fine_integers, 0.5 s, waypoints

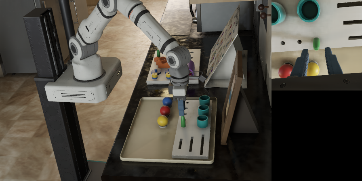R 587 -337 94, 0 0 -100, 8 -100 0, 30. Base. Camera 871 -1665 939, -29 83 -48, 96 27 -11
58701,-33741,9401,31382,1332,-27,3044,0,0,0

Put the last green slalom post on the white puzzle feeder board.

58743,-33572,3405,31392,1269,-82,3044,2,3,0
